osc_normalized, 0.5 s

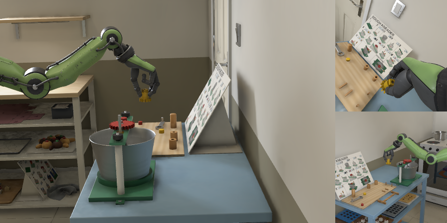R 724 -71 233, 0 0 -100, 98 20 0, 17, tips 15 32 124, 23 65 125, 6 63 125, -10 43 56. Base. Camera 702 -1723 571, 6 97 -24, 100 -7 -3

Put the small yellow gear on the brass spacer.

[-0.093, -0.634, 0.238, -0.004, 0.005, -0.395, 0.96, 0.000, 0.000, 0.000, 0.000, 0.000, 0.000, 0.000, 0.000, 0.000, 0.000, 0.000, 0.000, 0.000, 0.000, 0.000]
